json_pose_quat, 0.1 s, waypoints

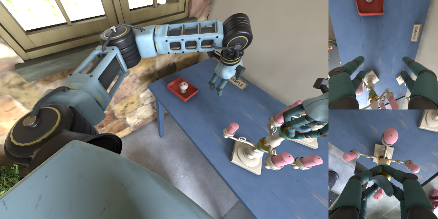R 487 -152 1079, 0 0 -100, 35 -94 0, 2, tips 19 -10 131, 19 9 131, -19 9 131, -19 -9 131. L 572 90 1066, 35 -10 -93, 89 -27 37, 80, tips 18 48 131, 19 -48 131, -19 -49 131, -19 48 131. Base. Camera 112 44 1421, 46 36 -81, 61 -79 0
{"right": {"position": [0.487, -0.152, 1.079], "rotation": [0.002, 0.984, 0.180, 0.000], "gripper": 0.002, "thumb": [0.019, -0.010, 0.131], "index": [0.019, 0.009, 0.131], "middle": [-0.019, 0.009, 0.131], "ring": [-0.019, -0.009, 0.131]}, "left": {"position": [0.572, 0.090, 1.066], "rotation": [0.149, 0.787, 0.587, 0.113], "gripper": 0.080, "thumb": [0.018, 0.048, 0.131], "index": [0.019, -0.048, 0.131], "middle": [-0.019, -0.049, 0.131], "ring": [-0.019, 0.048, 0.131]}, "base": [0.000, 0.000, 0.000]}

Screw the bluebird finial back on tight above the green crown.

{"right": {"position": [0.487, -0.151, 1.079], "rotation": [-0.002, 0.988, -0.154, 0.003], "gripper": 0.022, "thumb": [0.018, -0.020, 0.131], "index": [0.019, 0.020, 0.131], "middle": [-0.019, 0.020, 0.131], "ring": [-0.019, -0.020, 0.131]}, "left": {"position": [0.572, 0.091, 1.066], "rotation": [0.149, 0.791, 0.583, 0.112], "gripper": 0.081, "thumb": [0.018, 0.049, 0.131], "index": [0.019, -0.049, 0.131]}, "base": [0.000, 0.000, 0.001]}
